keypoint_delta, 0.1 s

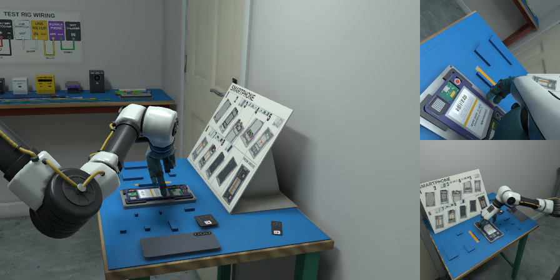R -116 441 1047, 16 99 5, -30 0 96, 72, tips 14 3 125, 24 90 125, 6 90 125, -10 40 66, -21 39 59. Base. Camera 480, 1 28 96, 100 -4 0

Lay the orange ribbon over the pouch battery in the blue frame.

R500497499501501495499501504t500500500i500500500m500500500r500500500l501500500 B500500500
